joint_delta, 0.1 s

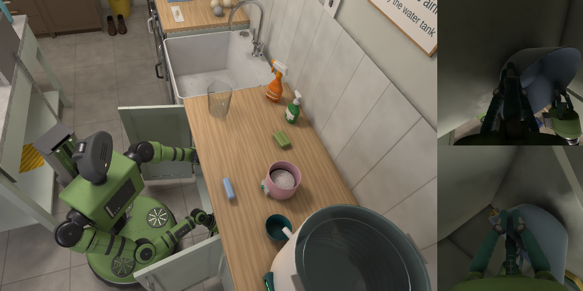R joints 53 -16 -77 58 4 -56 -35, 578 222 565, 73 31 -61, -51 -34 -79, 12. L joints 42 43 -13 56 -116 87 -132, 571 422 559, 27 -33 -90, 81 -42 40, 7. Torso joints 440. Camera 684 -251 1969, -25 52 -82, 87 49 4

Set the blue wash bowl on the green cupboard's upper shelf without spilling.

R503496503484505516496488 L509498498482499498495493
